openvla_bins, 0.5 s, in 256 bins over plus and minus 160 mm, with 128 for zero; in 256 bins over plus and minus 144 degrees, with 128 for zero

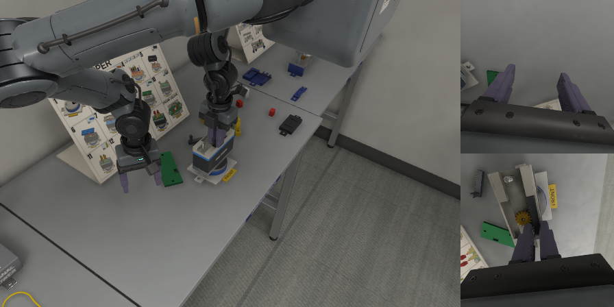R -39 -38 1079, -8 72 69, 84 42 -34, 14. L -226 74 960, -8 72 69, -92 21 -32, 70. Base. Camera 858, 8 -72 -69

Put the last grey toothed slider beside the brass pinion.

127 115 120 128 128 128 60 128 128 128 128 128 128 190 128 128 128
